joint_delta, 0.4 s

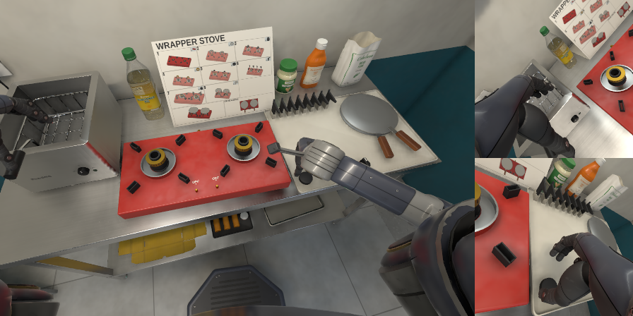R joints 73 53 -109 117 12 -81 75, 431 -241 82, 2 -1 -100, 92 -39 2, 58, tips 15 10 125, 24 84 125, 6 83 125, -10 40 66, -21 39 59. L joints 86 73 -57 108 80 -89 2, 421 380 312, 0 0 -100, -98 20 0, 96, tips 15 12 123, 21 -106 124, 4 -106 125, -13 -107 122, -28 -104 102. Torso joints 719. Base. Head -7 57. Camera 102 -8 666, 54 -7 -84, -12 -99 0

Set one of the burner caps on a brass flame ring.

R595484409472435550550501t500500500i500500500m500501500r500500500l500501500 L500499499500498501500500 T501 B500500500
